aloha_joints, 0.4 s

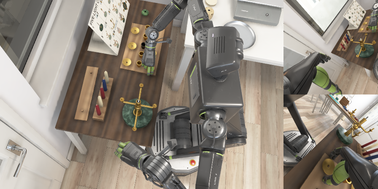R joints 75 86 -114 120 110 -37 -75, 269 -284 24, 1 -1 -100, 7 100 -1, 66, tips 15 7 125, 24 88 125, 7 88 125, -10 40 66, -21 39 60. L joints 73 79 -29 115 108 -94 0, 360 323 400, 0 0 -100, -76 64 0, 96, tips 15 12 123, 21 -106 124, 4 -106 125, -13 -107 122, -28 -104 102. Torso joints 405. Base. Camera 382 533 1448, -4 -41 -91, -100 -1 5
[1.274, 1.382, -0.512, 2.000, 1.885, -1.635, 0.005, 1.00, 0.015, 0.012, 0.123, 0.021, -0.106, 0.124, 0.004, -0.106, 0.125, -0.013, -0.107, 0.122, -0.028, -0.104, 0.102, 1.310, 1.494, -1.994, 2.090, 1.917, -0.651, -1.308, 0.69, 0.015, 0.007, 0.125, 0.024, 0.088, 0.125, 0.007, 0.088, 0.125, -0.010, 0.040, 0.066, -0.021, 0.039, 0.060, 0.405, 0.000, 0.000, 0.000]

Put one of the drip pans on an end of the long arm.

[1.276, 1.380, -0.513, 2.000, 1.884, -1.636, 0.007, 1.00, 0.015, 0.012, 0.123, 0.021, -0.106, 0.124, 0.004, -0.106, 0.125, -0.013, -0.107, 0.122, -0.028, -0.104, 0.102, 1.307, 1.493, -1.995, 2.086, 1.927, -0.649, -1.320, 0.54, 0.015, 0.014, 0.125, 0.023, 0.083, 0.125, 0.007, 0.084, 0.125, -0.010, 0.040, 0.066, -0.021, 0.039, 0.059, 0.405, 0.000, 0.000, 0.000]
